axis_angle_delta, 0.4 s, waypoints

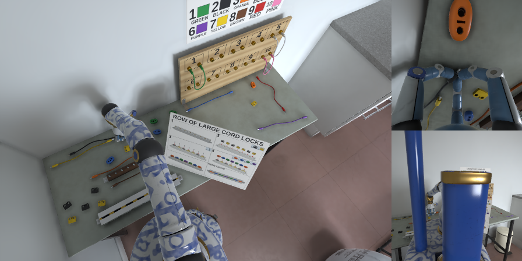R 667 148 -1, 0 -1 -100, -100 -9 0, 9, tips 0 -14 132, 10 7 131, -9 7 131. Base. Camera 169 -30 1016, 38 -16 -91, -30 -95 4

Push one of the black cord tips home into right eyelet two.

position: 0.0 -0.1 1.8; gripper: 0.0; thumb: 0.0 0.4 -0.2; index: -0.3 -0.3 -0.2; middle: 0.2 -0.4 -0.2
